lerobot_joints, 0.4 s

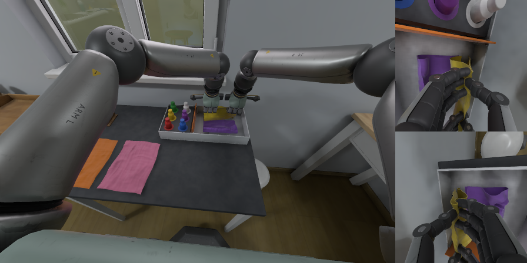R joints 112 17 -124 77 -57 8 -31, 717 -128 102, 36 1 -93, -93 -6 -36, 0, tips 0 -16 142, 23 1 142, 0 0 146, -23 -8 142. L joints 111 -4 -126 64 -58 15 -15, 711 -8 103, 36 2 -93, 93 5 36, 0, tips 0 16 142, 23 7 142, 0 0 146, -23 8 142. Torso joints 604. Base. Head 5 48. Camera 135 6 568, 66 6 -75, 9 -100 0
{"right_j1.pos": 111.8, "right_j2.pos": 16.8, "right_j3.pos": -123.5, "right_j4.pos": 76.6, "right_j5.pos": -56.8, "right_j6.pos": 8.2, "right_j7.pos": -31.5, "right_grip.pos": 0, "right_thumb_x.pos": 0.0, "right_thumb_y.pos": -16.0, "right_thumb_z.pos": 142.3, "right_index_x.pos": 23.0, "right_index_y.pos": 0.6, "right_index_z.pos": 142.2, "right_middle_x.pos": 0.0, "right_middle_y.pos": 0.3, "right_middle_z.pos": 146.3, "right_ring_x.pos": -23.0, "right_ring_y.pos": -8.2, "right_ring_z.pos": 142.2, "left_j1.pos": 111.4, "left_j2.pos": -4.3, "left_j3.pos": -126.1, "left_j4.pos": 63.9, "left_j5.pos": -57.8, "left_j6.pos": 14.5, "left_j7.pos": -14.6, "left_grip.pos": 0, "left_thumb_x.pos": 0.0, "left_thumb_y.pos": 15.7, "left_thumb_z.pos": 142.4, "left_index_x.pos": 23.0, "left_index_y.pos": 7.2, "left_index_z.pos": 141.7, "left_middle_x.pos": 0.0, "left_middle_y.pos": -0.3, "left_middle_z.pos": 146.2, "left_ring_x.pos": -23.0, "left_ring_y.pos": 7.9, "left_ring_z.pos": 142.4, "t1.pos": 603.7, "forward.pos": 0.0, "left.pos": 0.0, "turn_left.pos": 0.0, "pan.pos": 4.9, "tilt.pos": 48.0}

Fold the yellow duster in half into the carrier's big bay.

{"right_j1.pos": 111.6, "right_j2.pos": 16.8, "right_j3.pos": -123.3, "right_j4.pos": 76.9, "right_j5.pos": -57.3, "right_j6.pos": 7.9, "right_j7.pos": -30.4, "right_grip.pos": 0, "right_thumb_x.pos": 0.0, "right_thumb_y.pos": -3.7, "right_thumb_z.pos": 136.9, "right_index_x.pos": 23.0, "right_index_y.pos": 0.8, "right_index_z.pos": 142.3, "right_middle_x.pos": 0.0, "right_middle_y.pos": -10.8, "right_middle_z.pos": 140.9, "right_ring_x.pos": -23.0, "right_ring_y.pos": -10.0, "right_ring_z.pos": 141.1, "left_j1.pos": 111.3, "left_j2.pos": -3.9, "left_j3.pos": -126.0, "left_j4.pos": 64.4, "left_j5.pos": -57.2, "left_j6.pos": 14.4, "left_j7.pos": -15.2, "left_grip.pos": 0, "left_thumb_x.pos": 0.0, "left_thumb_y.pos": 3.7, "left_thumb_z.pos": 137.4, "left_index_x.pos": 23.0, "left_index_y.pos": 6.8, "left_index_z.pos": 141.5, "left_middle_x.pos": 0.0, "left_middle_y.pos": 10.0, "left_middle_z.pos": 141.7, "left_ring_x.pos": -23.0, "left_ring_y.pos": 10.0, "left_ring_z.pos": 141.5, "t1.pos": 603.7, "forward.pos": 0.0, "left.pos": 0.0, "turn_left.pos": 0.0, "pan.pos": 4.9, "tilt.pos": 48.0}
